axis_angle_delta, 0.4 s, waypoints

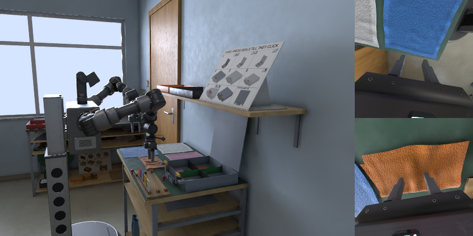R 457 -117 815, 0 0 -100, 1 -100 0, 52. L 451 239 932, 0 0 -100, -100 5 0, 45. Base. Camera -53 -1699 1381, 40 90 -17, 91 -40 1

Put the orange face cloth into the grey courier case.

right position: 0.2 4.1 0.8; rotation: -0.71 0.10 -0.69 2.4; gripper: 4.6
left position: 0.0 0.0 0.0
base: 0.0 0.0 0.0
